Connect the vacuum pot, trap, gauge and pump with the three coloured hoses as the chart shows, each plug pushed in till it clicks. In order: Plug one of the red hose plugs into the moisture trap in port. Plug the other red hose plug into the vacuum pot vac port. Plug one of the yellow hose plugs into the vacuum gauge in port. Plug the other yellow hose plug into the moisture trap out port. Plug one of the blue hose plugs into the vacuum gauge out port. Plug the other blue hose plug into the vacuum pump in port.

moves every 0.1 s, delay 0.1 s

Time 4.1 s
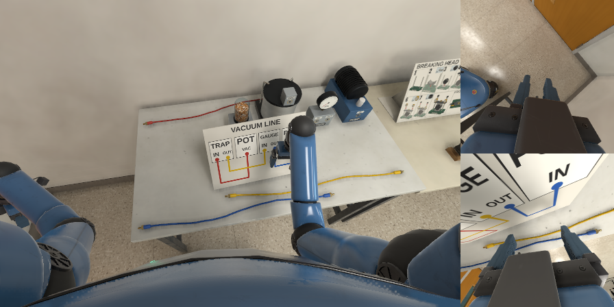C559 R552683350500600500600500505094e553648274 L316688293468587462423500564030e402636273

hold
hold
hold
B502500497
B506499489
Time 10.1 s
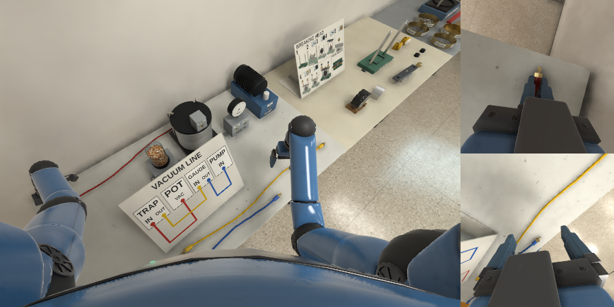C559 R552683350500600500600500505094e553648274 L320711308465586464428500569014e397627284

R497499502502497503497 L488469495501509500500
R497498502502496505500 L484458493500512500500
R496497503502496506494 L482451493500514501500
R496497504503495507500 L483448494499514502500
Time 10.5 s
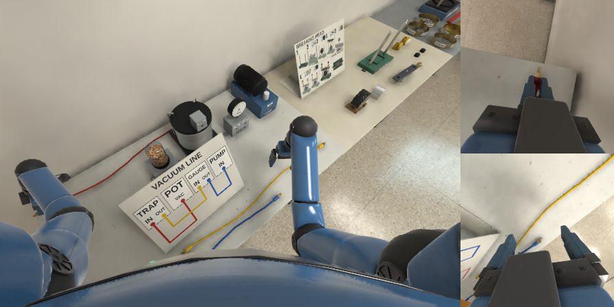C559 R551683351497600502600503508094e553648273 L317702307462587468435500576014e402633278

R495497504503494507492 L484449494498514502500
R494497505503495507500 L485448495498514503500
R494497505504495508497 L487447497498514504500
R495498504503494508500 L492447500498514504500
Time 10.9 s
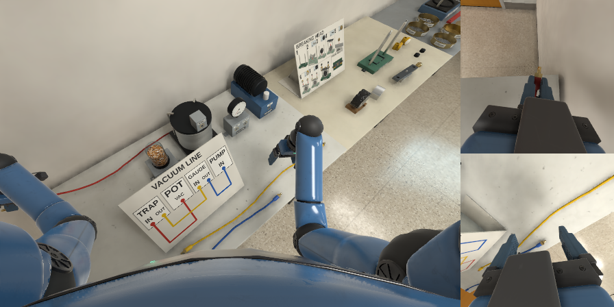C559 R549682353485599506598514517086e554648274 L309677304452585477456499590014e403636273

R495497504503494507500 L496446503498513504500
R495497504504495507500 L500446507499513504500
R495497504503495507495 L503447510499513504500
R495497504503495507500 L506448511499513505500
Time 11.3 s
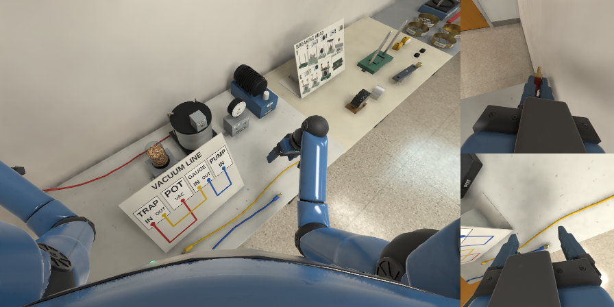C559 R546681355473596509593524526083e555648274 L307653305443581487476499597013e402635273

R495497504503494508500 L507448511499513507500
R494497504503494508500 L507447511500513508500
R495496504503495507495 L507446511500512509500
R495496504504495507500 L508446511500512511500
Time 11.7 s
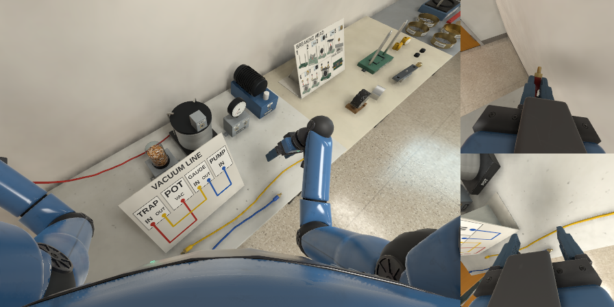C559 R544679357461591510587534535078e556647275 L310629310434575498496499600013e401634275

R495496504504495507500 L510447512501512512500
R495496503503495507500 L513449514502512512500
R495497503503494508495 L516450517502511512500
R495497504503494508500 L521452520502510511500
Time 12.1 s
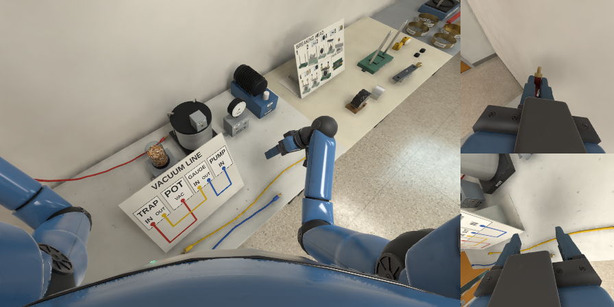C559 R541678359450586511580541544073e557647276 L314606316423562512515499599013e400632279

R495496504503495507500 L524455522502510509500
R495496504503495507500 L525457524503509509500
R495496503503494507495 L526459524503508508500
R495496503503494507500 L528459524503508508500
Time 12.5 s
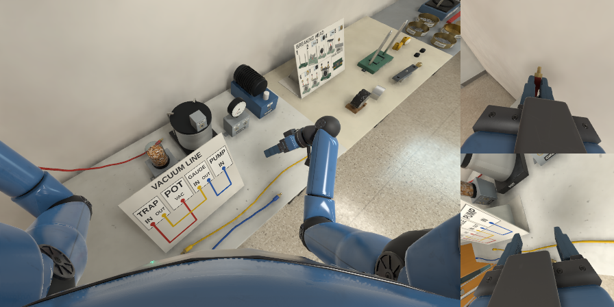C559 R539676360440579510571547552068e558646278 L324586326417549526530499595013e400628286

R495496503503495508500 L529459525503509508500
R495496503504495508500 L530461526502509507500
R495496503504495507496 L531463527502509505500
R495496503503495507500 L533466528502509504500
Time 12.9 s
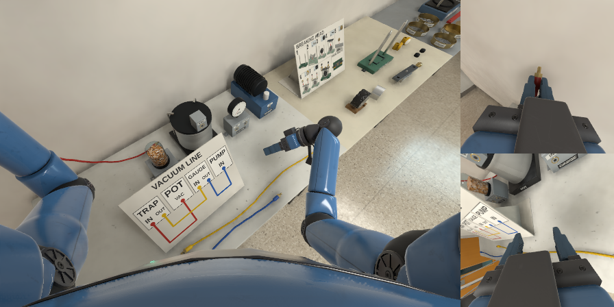C559 R537675362430571508560552561063e560646280 L337568337416538539542500591013e402622296

R495496503503494507497 L535469529502508503500
R496496503503494507500 L536470530502508502500
R496496504503495507500 L536471531501509502500
R495496503503495508500 L536471530502509503500
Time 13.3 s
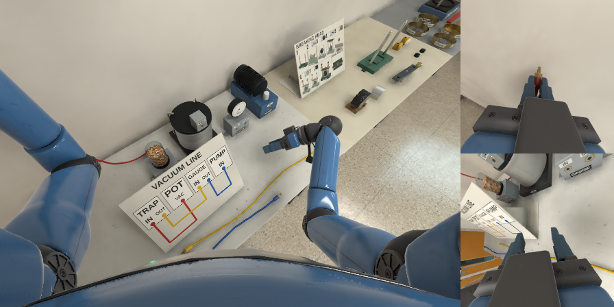C559 R534673363422563505549555568056e561644283 L352554350420533551553499585013e406613309

R495496502503494508495 L537471530502509503500
R496496503503494507500 L537471530503510503500
R496496503503495507500 L537471531504511504500
R495496503503495507500 L538472532506511505500
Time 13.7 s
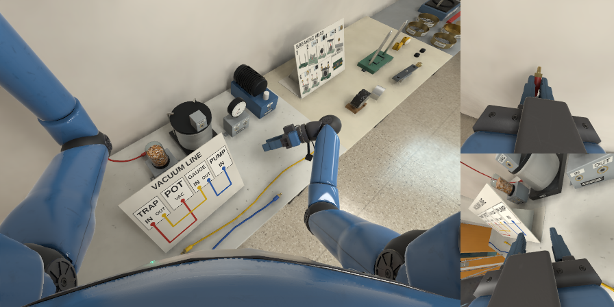C559 R532671365415553500536557574051e562643287 L368541364427528562565500576013e415604319

R495495503503495507495 L539473531507512506500
R496495502503495508500 L538470530507513506500
R496496502504495508500 L535466528507513506500
R496496502504494507500 L530459524507515505500
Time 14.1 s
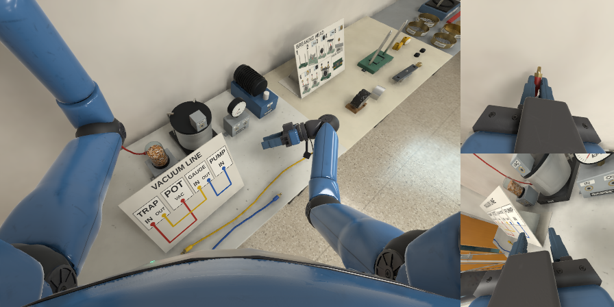C559 R530670366410543496523556579046e563641291 L385528378438516577577499563013e424599325

R496495502503494507495 L525454518507516504500
R495495502503495507500 L518449512506515503500
R495496502503495506500 L513447506505514503500
R496496502503495506500 L511446501504511502500
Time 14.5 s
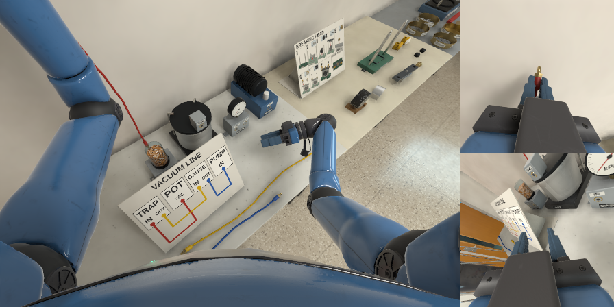C559 R528668367406533490510554584041e564638296 L397509387455504589589499545013e424586330

R497496502502496506497 L511445498504509502500
R498497501502497505500 L512445496504506502500
R499497501502497504500 L512446494504504501500
R499498501501498503500 L512447493504503501500
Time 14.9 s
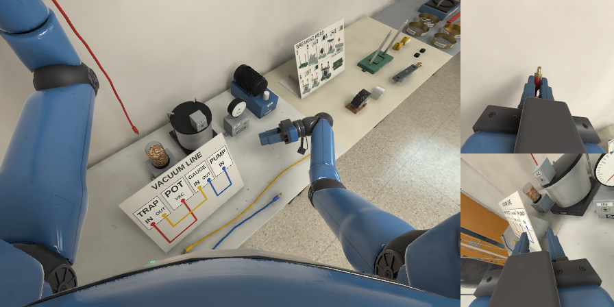C559 R527666368405525485500551586038e565635301 L402485388468498595595500532013e421566333

R499498501501498502500 L511447493504503501500
L511446493504503501500
R500500499 L511447493504503501500
L510450493504502501500
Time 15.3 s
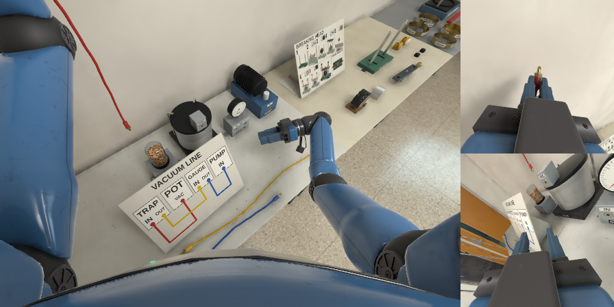C559 R526666368404522482495550586038e565633304 L407461385473492596596500527013e422545332

L509454493504502501500
L508463494503502501500
L506474496502501501500
L503487498
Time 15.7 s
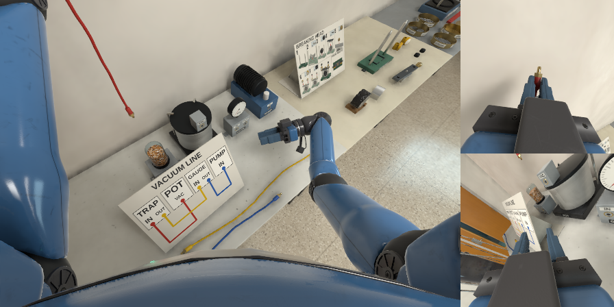C559 R526666368404522482496550586038e565633304 L411441383476487596597500524013e424529329

L500496500
hold
hold
hold
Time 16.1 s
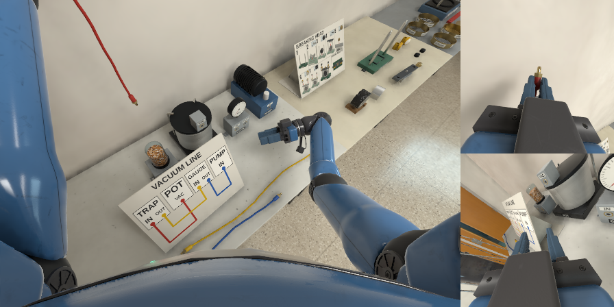C559 R526666368404522482496550586038e565633303 L412438383476486596597500524013e425526328

hold
hold
B500498503
B499492512
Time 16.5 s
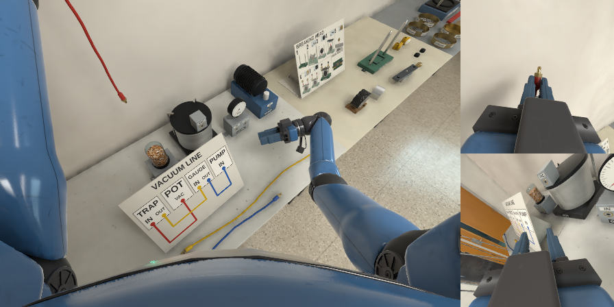C559 R526666368404522482496550586038e565633303 L412438383476486596597500524013e425526328

B497483525
B495475537
B495469546
B494463555
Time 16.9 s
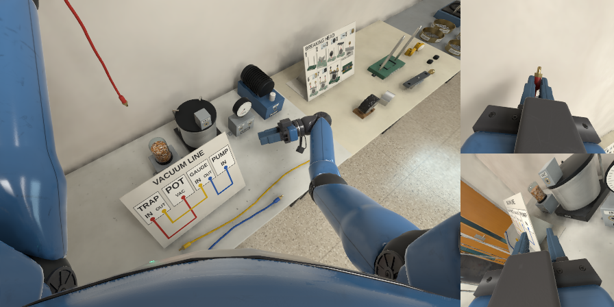C559 R527666368404523482496550586038e566633303 L411439383476487596597500524013e426526327

B494457564
B493453570
B493451574
B493450576
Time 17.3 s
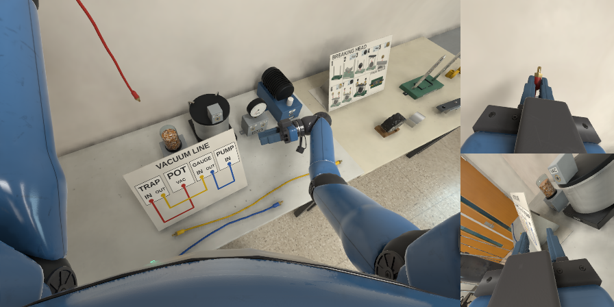C559 R526666369404523482496550586038e565633304 L411438382476486596597500524013e425526328

B494450575
B494451572
B494455568
B494459562
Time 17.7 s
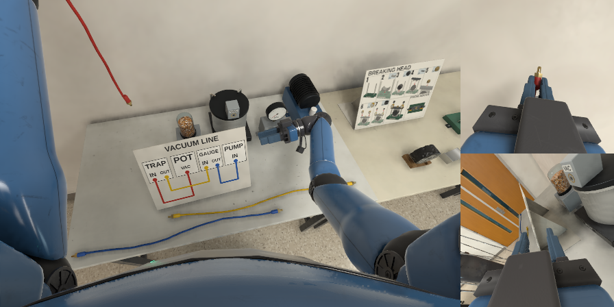C559 R526666368404522482496550586038e565633304 L411438382476486596597500524013e425526328

B495465554
B495471544
B496478533
B497486521
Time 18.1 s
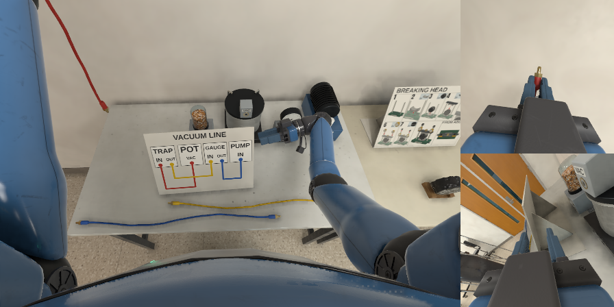C559 R526666368404522482495550586038e564633304 L412438382476486596597500524013e424526328

L498500500 B499494509
hold
hold
hold
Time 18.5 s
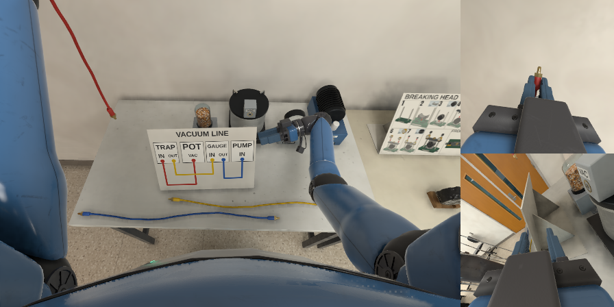C559 R526666368404522482496550586038e565633304 L412438382476486596597500524013e425526328

hold
hold
hold
hold
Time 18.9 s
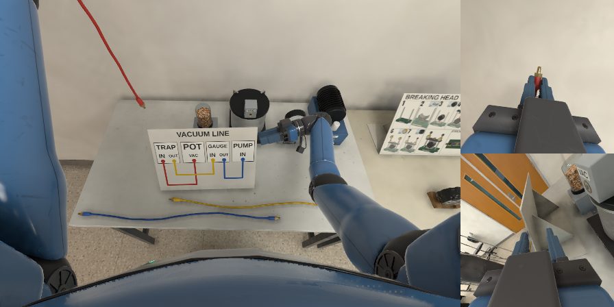C559 R526666368404523482496550586038e565633303 L412438383476486596597500524013e425526328

hold
hold
hold
hold
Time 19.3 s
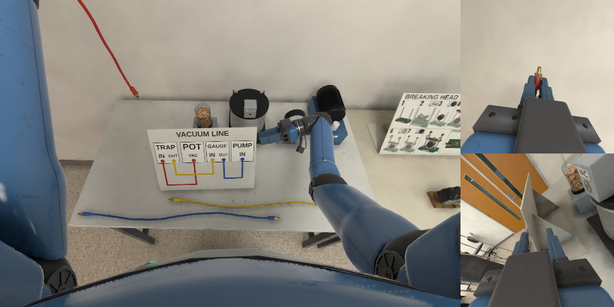C559 R526666368404522482496550586038e565633303 L412438383476486596597500524013e425526328

hold
R501494499e500495500 L501494499e500495500
R500486500e500487500 L501486499e500486500
R500481500e500481500 L500480498e500480500
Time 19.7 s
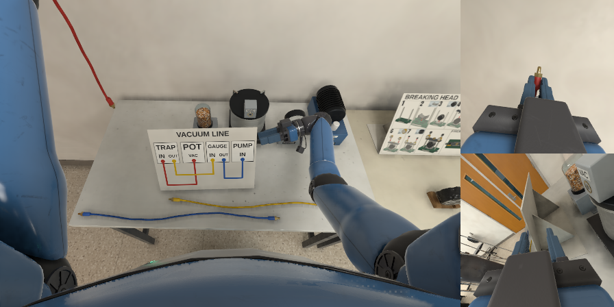C559 R526666368404522482496550586038e565633303 L412438383476486596597500524013e425526328

R500480499e500480500 L500480498e500480500
R500484499e500483500 L500484499e500485501
R500492499e500491500 L500492500
hold
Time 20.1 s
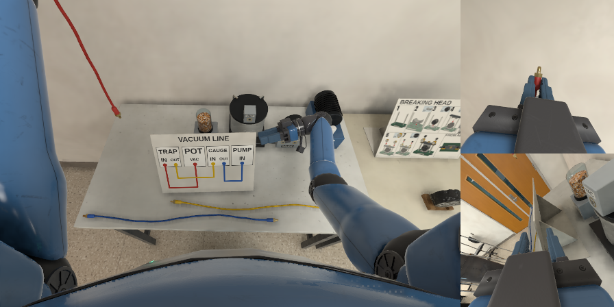C559 R526666368404523482496550586038e565633304 L412438382476486596597500524013e425526328

hold
hold
L500499499
hold
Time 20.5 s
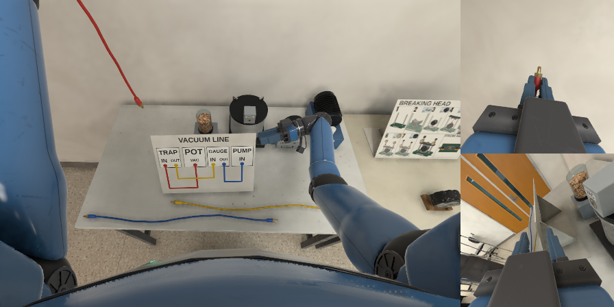C559 R526666368404522482496550586038e565633303 L412438383476486596597500524013e425526328

hold
hold
hold
hold
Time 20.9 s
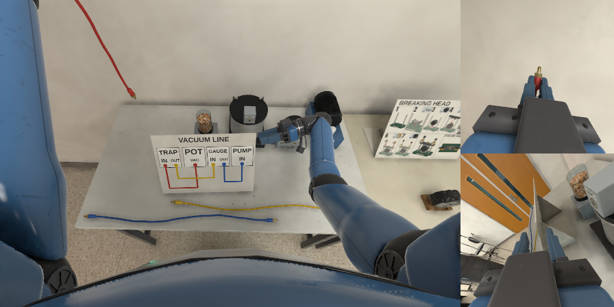C559 R526666368404522482496550586038e565633303 L412438382476486596597500524013e425526328

R500500500
hold
hold
hold
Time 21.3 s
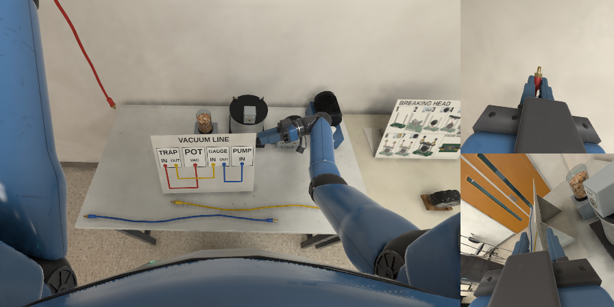C559 R526666368404522482496550586038e565633303 L412438383476486596597500524013e425526328

hold
hold
hold
hold
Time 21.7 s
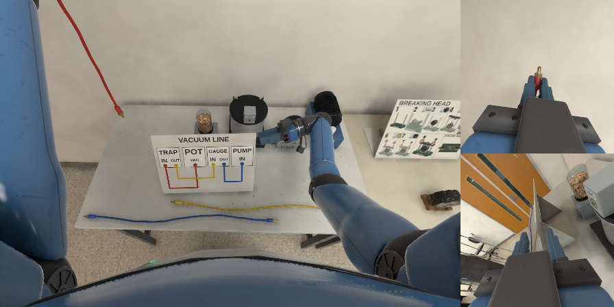C559 R526666368404522482496550586038e565633303 L412438383476486596597500524013e425526328

hold
hold
hold
hold
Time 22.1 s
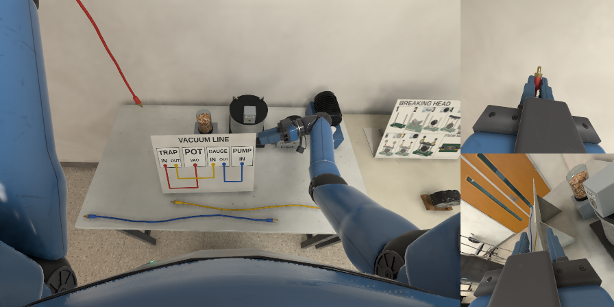C559 R526666368404522482496550586038e565633303 L412438383476486596597500524013e425526328

hold
hold
hold
hold
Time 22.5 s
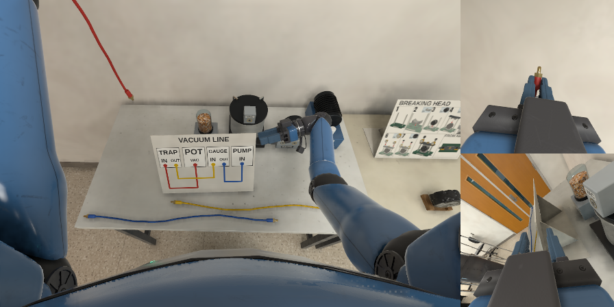C559 R526666368404522482496550586038e565633303 L412438383476486596597500524013e425526328

hold
hold
hold
hold
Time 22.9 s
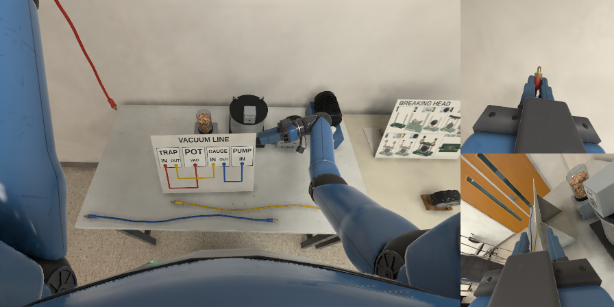C559 R526666368404522482496550586038e565633303 L412438383476486596597500524013e425526328

hold
hold
hold
hold
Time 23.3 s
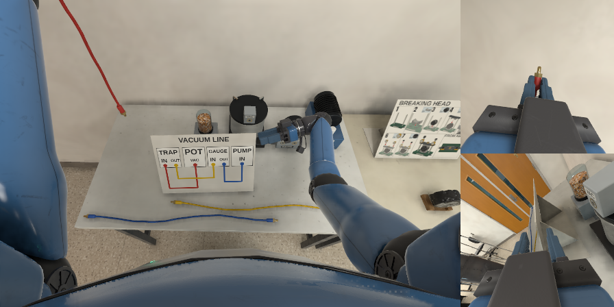C559 R526666368404522482496550586038e565633303 L412438383476486596597500524013e425526328

hold
hold
hold
hold
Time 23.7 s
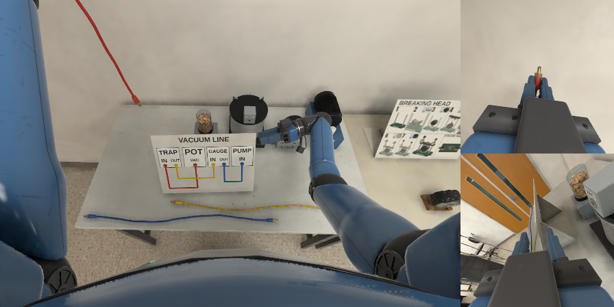C559 R526666368404522482496550586038e565633303 L412438383476486596597500524013e425526328

hold
hold
hold
hold
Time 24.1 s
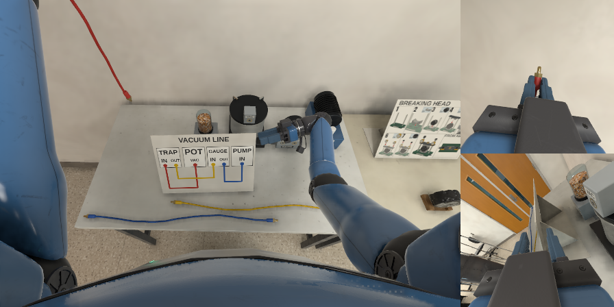C559 R526666368404522482496550586038e565633303 L412438383476486596597500524013e425526328

hold
hold
hold
hold
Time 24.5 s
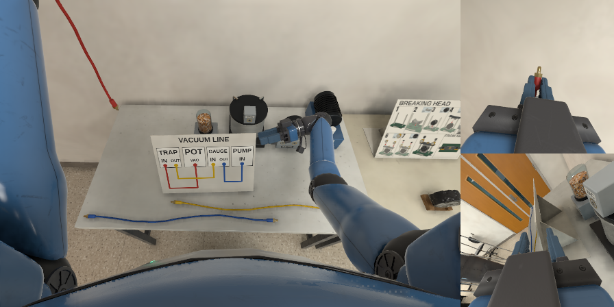C559 R526666368404522482496550586038e565633303 L412438383476486596597500524013e425526328

hold
hold
hold
hold
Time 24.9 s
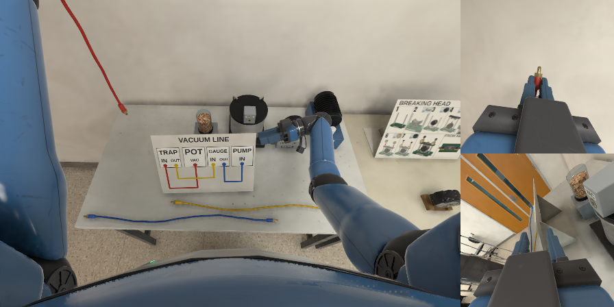C559 R526666368404522482496550586038e565633303 L412438383476486596597500524013e425526328

hold
hold
hold
hold
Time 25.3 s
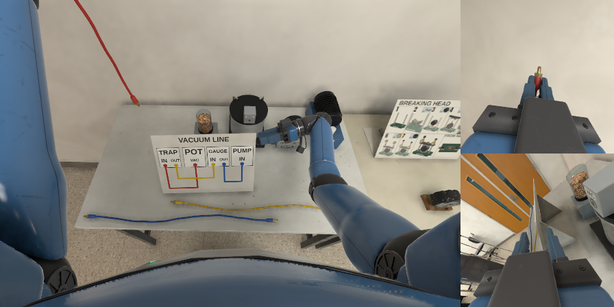C559 R526666368404522482496550586038e565633303 L412438383476486596597500524013e425526328

hold
hold
hold
hold
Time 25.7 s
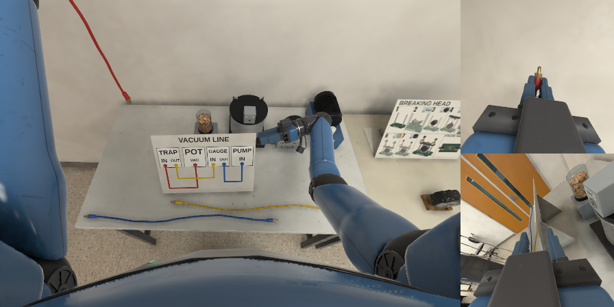C559 R526666368404522482496550586038e565633303 L412438383476486596597500524013e425526328

hold
hold
hold
hold
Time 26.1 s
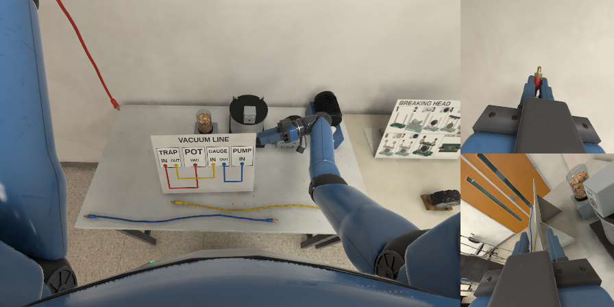C559 R526666368404522482496550586038e565633303 L412438383476486596597500524013e425526328

hold
hold
hold
hold
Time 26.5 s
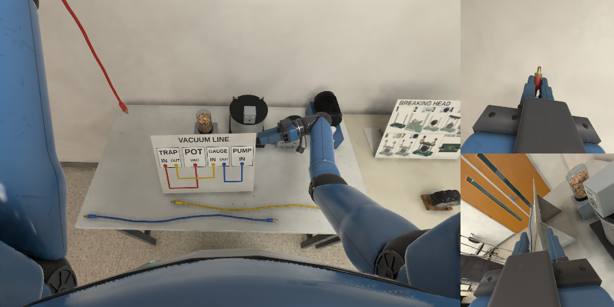C559 R526666368404522482496550586038e565633303 L412438383476486596597500524013e425526328

hold
hold
hold
hold
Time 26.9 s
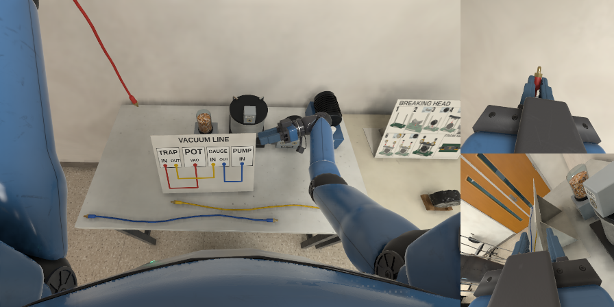C559 R526666368404522482496550586038e565633303 L412438383476486596597500524013e425526328

R491502498500501500496
R481504497500501500492
R477505496
R478504496500500500490
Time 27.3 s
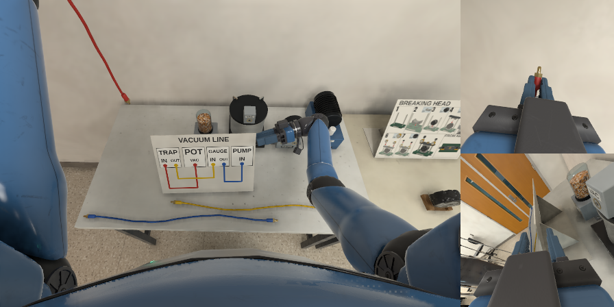C559 R522667368404522483496550586038e563634302 L412438383476486596597500524013e425526328

R482504496
R488502498
R494501499
hold
